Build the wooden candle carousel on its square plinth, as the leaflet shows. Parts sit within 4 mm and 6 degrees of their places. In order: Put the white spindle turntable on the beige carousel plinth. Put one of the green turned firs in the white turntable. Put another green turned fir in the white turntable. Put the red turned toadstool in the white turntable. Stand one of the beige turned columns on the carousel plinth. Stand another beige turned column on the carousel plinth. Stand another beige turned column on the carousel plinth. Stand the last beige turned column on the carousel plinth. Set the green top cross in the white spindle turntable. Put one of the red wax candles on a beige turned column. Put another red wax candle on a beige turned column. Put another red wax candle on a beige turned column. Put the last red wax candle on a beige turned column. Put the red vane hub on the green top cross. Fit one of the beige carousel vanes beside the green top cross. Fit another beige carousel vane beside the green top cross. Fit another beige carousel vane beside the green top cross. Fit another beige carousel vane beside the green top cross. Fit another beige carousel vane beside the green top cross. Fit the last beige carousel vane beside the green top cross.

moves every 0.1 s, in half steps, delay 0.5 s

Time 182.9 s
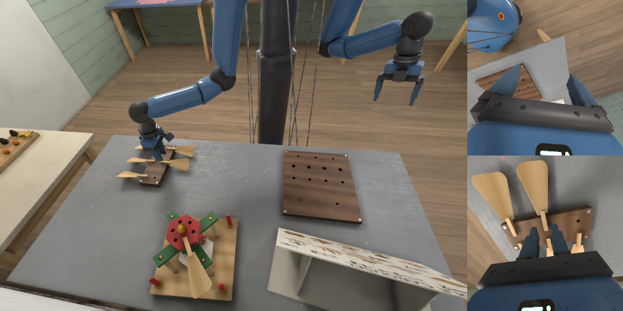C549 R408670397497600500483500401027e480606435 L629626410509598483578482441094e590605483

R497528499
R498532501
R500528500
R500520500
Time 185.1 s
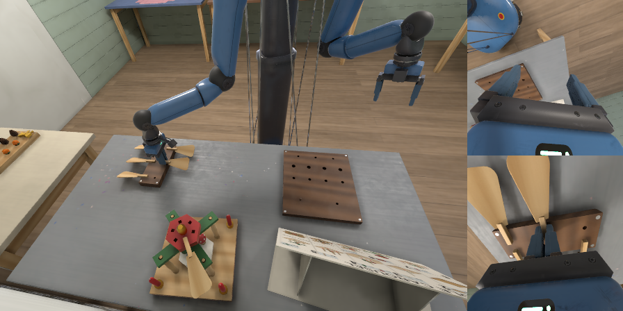C549 R408678397496600500484500401009e479606435 L629626410509598483578482441094e590605483

R535440438
R540442430499498498500
R543444425499498498500
R545446424
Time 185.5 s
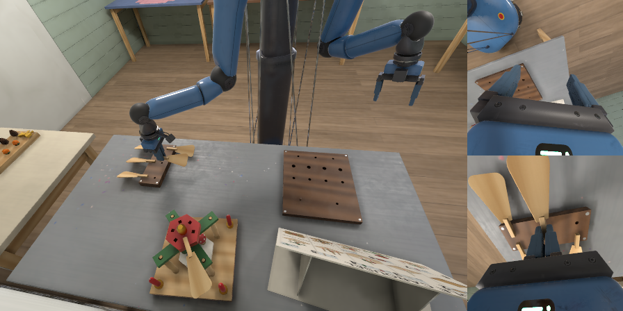C549 R409669395496600500484500401009e480606435 L629626410509598483578482441094e590605483

R546450421499498498500
R545452420
R547452419499498498500
R547454419
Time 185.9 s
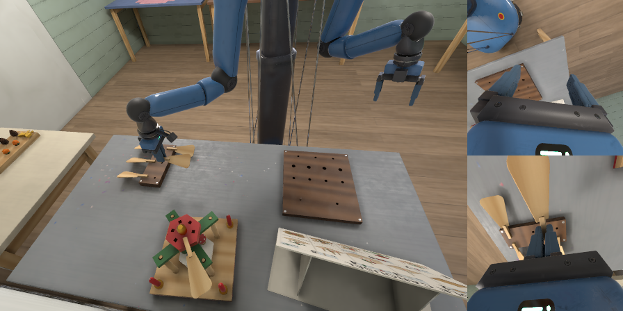C549 R417656381496600500485500401009e481606432 L629626410509598483578482441094e590605483

R547456419500498500500
R546458415
R543460414498498501500
R543464414496498501500
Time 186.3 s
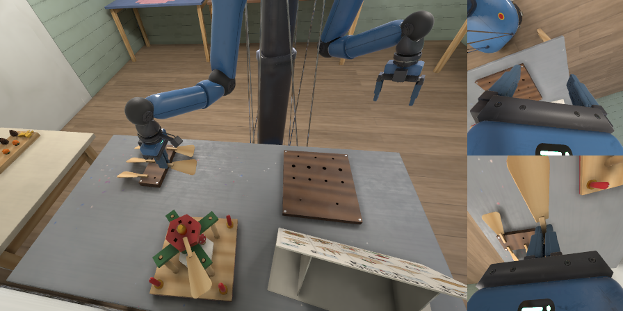C549 R429644362496600500487500401009e479604423 L629626410509598483578482441094e590605483

R545464413496498500500
R547464414
R550466416
R553470417502498499500
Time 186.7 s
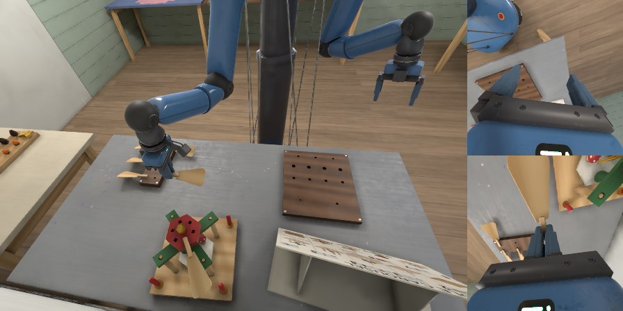C549 R438635346496600500488500401009e478601414 L629626410509598483578482441094e590605483

R555474418504496499500
R551482419
R545492426499498498500
R534508443
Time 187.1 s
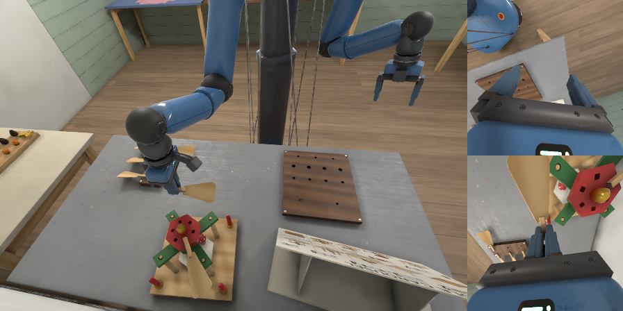C549 R449628327496600499489498401009e478595400 L629626410509598483578482441094e590605483

R522522462498498501500
R510528481
R502524495
R499514503
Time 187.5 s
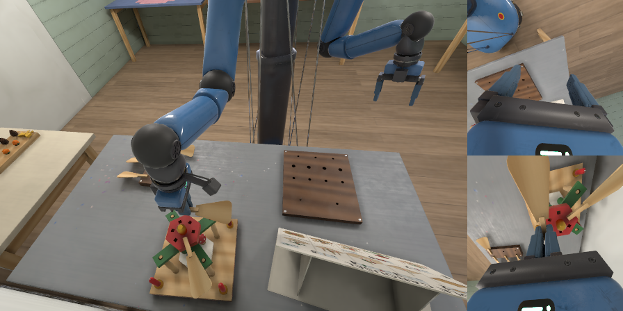C549 R462623307496600501491501400009e481583382 L629626410509598483578482441094e590605483

R499504503
hold
hold
R502502499
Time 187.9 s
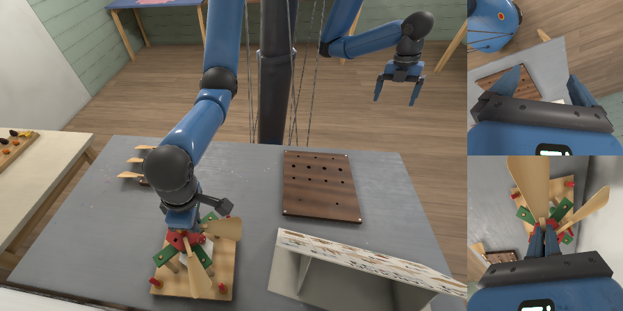C549 R465628302496600501492500400009e482580379 L629626410509598483578482441094e590605483

R502504499
R500506500
R500508500
R500510500
R500508500
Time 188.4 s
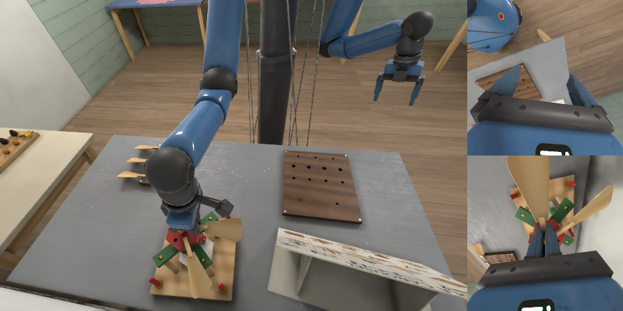C549 R465629302496600500492500400009e482581380 L629626410509598483578482441094e590605483

R500504500
hold
hold
R500506500
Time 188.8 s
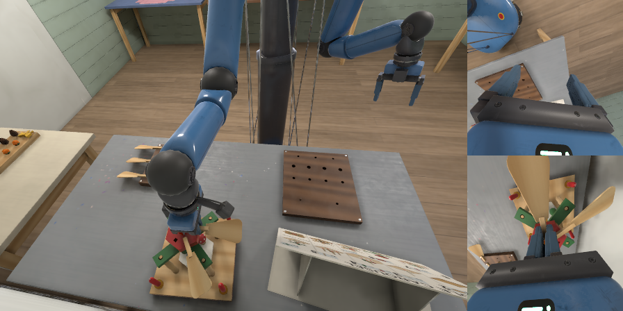C549 R465631302496600500492500400009e482581380 L629626410509598483578482441094e590605483

R500514500
R498516501
R498514501
R500510500
hold
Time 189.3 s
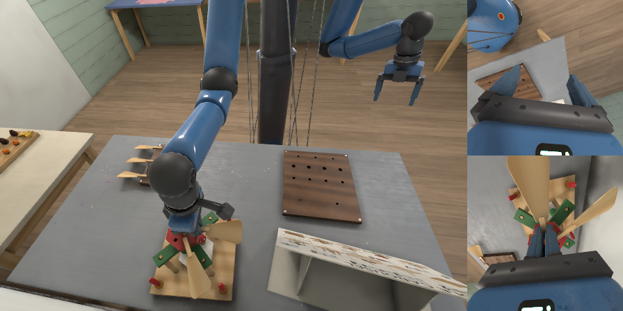C549 R465632302496600500492500400009e482581380 L629626410509598483578482441094e590605483

hold
hold
R500502500500500500510
R500502500500500500508
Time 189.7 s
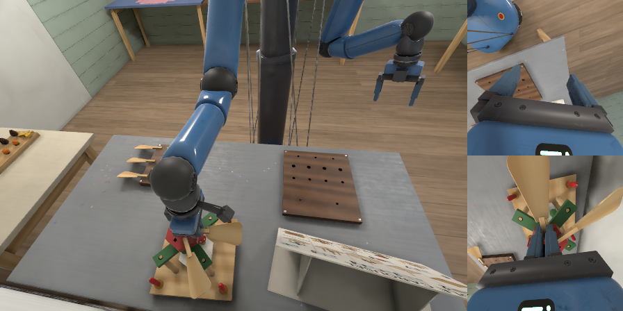C549 R465635302496600500492500400009e482581380 L629626410509598483578482441094e590605483

hold
hold
hold
hold
hold
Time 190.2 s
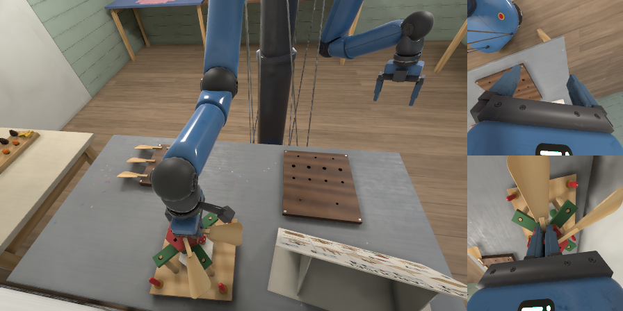C549 R465635302496600500492500400009e482581380 L629626410509598483578482441094e590605483

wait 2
R500484500
R499470503
R496458512
R489456528
R474476556500502500500
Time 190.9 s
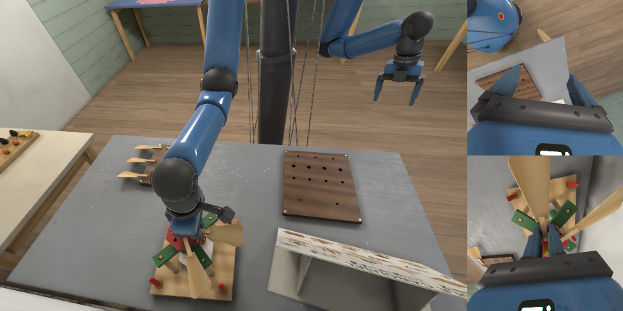C549 R465635302496600500492500400017e482581380 L629626410509598483578482441094e590605483

R461506585502504499510
R457524597
R456530599500502500500
R457532597500502500500
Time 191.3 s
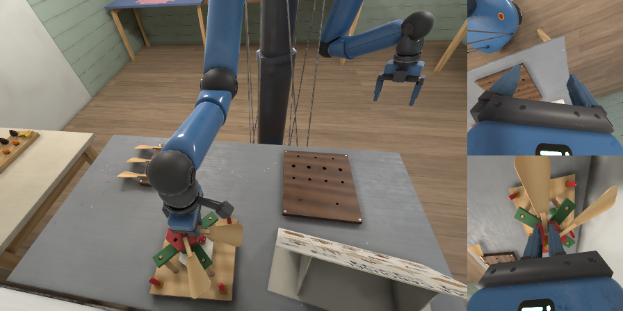C549 R464630303496600500492500400017e482582381 L629626410509598483578482441094e590605483

R457532597502502499500
R459532596
R459534596
R458536594500502500500
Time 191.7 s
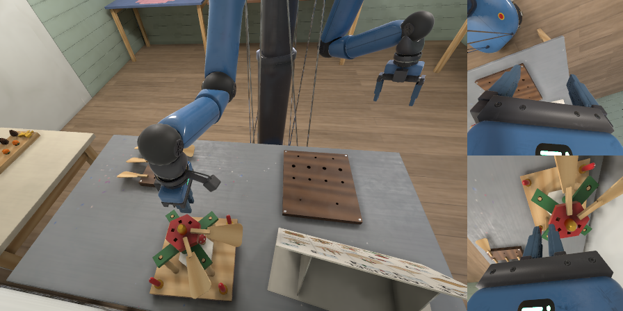C549 R456630321496600500490500401017e480594397 L629626410509598483578482441094e590605483

R458536594
R456536595
R458536594503502501500
R458536594
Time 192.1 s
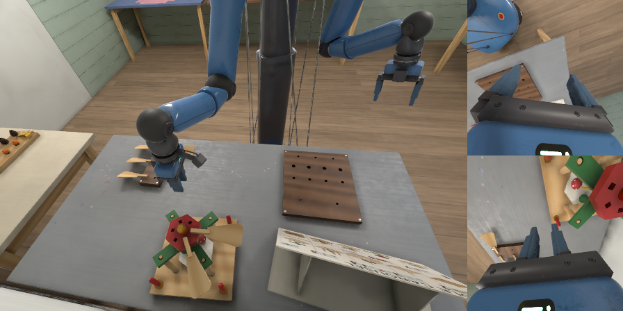C549 R446637342497600500489500401027e480602414 L629626410509598483578482441094e590605483

R460536594
R459538592500502500500
R457540592
R458540594501502502500
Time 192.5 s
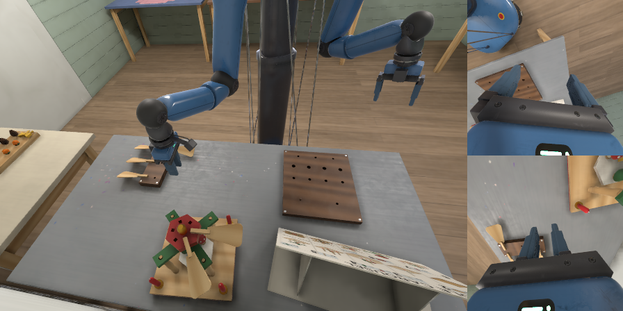C549 R437644361497600500488499401027e482605425 L629626410509598483578482441094e590605483

R459540592
R458542590503502501500
R460544587
R464540577501502502500
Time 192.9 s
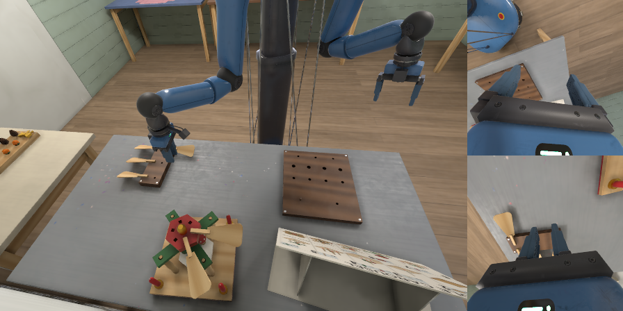C549 R428652381497600500487500401027e486607435 L629626410509598483578482441094e590605483

R470536564
R479532546500502500500
R486524526
R493512511
